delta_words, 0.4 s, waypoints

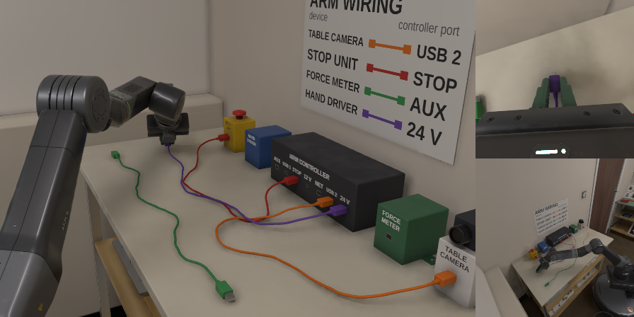R -204 441 1347, -14 69 71, 98 0 19, 17. Base. Camera 473, 0 35 94, 100 0 0

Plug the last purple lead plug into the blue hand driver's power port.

R right 34 up 37 near 36 cw 17 close 17 B500500500
